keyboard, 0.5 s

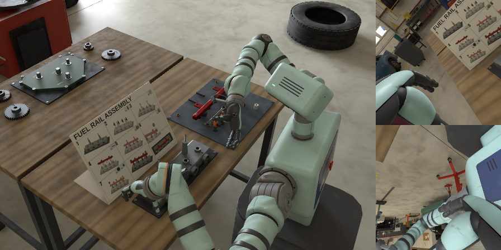R 131 812 900, -58 -17 -80, 50 69 -52, 81, tips 13 -10 103, 18 89 104, 3 90 105. L -103 897 685, 0 100 0, 87 0 -49, 81, tips 13 10 103, 18 -89 104, 3 -89 105. Base. Camera 1170, 2 66 75, 100 -3 0

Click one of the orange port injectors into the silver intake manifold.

R> a93 r24 w155 k56 e42 l55
